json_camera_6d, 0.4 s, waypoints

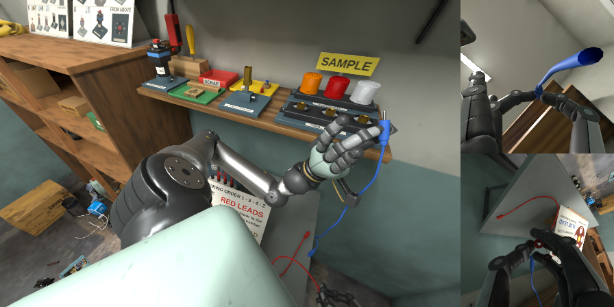R 271 402 466, -31 2 95, -93 18 -31, 9, tips 0 -12 145, 23 -2 145, 0 15 147, -23 -3 144. L 230 -39 248, 19 -48 -86, 91 -23 34, 6, tips 0 14 130, 23 -89 140, 0 -9 132, -23 -78 145. Base. Head 61 43. Camera 810, 0 -73 -68
{"right": {"position": [0.271, 0.402, 0.466], "rotation": [0.179, 0.983, 0.035, -0.934, 0.181, -0.310], "gripper": 0.009, "thumb": [0.000, -0.012, 0.145], "index": [0.023, -0.002, 0.145], "middle": [0.000, 0.015, 0.147], "ring": [-0.023, -0.003, 0.144]}, "left": {"position": [0.230, -0.039, 0.248], "rotation": [0.355, 0.848, -0.394, 0.914, -0.228, 0.335], "gripper": 0.006, "thumb": [0.000, 0.014, 0.130], "index": [0.023, -0.089, 0.140], "middle": [0.000, -0.009, 0.132], "ring": [-0.023, -0.078, 0.145]}, "base": [0.000, 0.000, 0.000], "head": [1.067, 0.752]}

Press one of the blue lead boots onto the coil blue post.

{"right": {"position": [0.271, 0.402, 0.466], "rotation": [0.179, 0.983, 0.035, -0.934, 0.181, -0.310], "gripper": 0.000, "thumb": [0.000, -0.004, 0.142], "index": [0.023, -0.002, 0.145], "middle": [0.000, 0.001, 0.142], "ring": [-0.023, -0.003, 0.144]}, "left": {"position": [0.230, -0.039, 0.248], "rotation": [0.356, 0.847, -0.394, 0.914, -0.228, 0.335], "gripper": 0.000, "thumb": [0.000, -0.005, 0.116], "index": [0.023, -0.089, 0.141], "middle": [0.000, 0.017, 0.113], "ring": [-0.023, -0.077, 0.145]}, "base": [0.000, 0.000, 0.000], "head": [1.065, 0.751]}
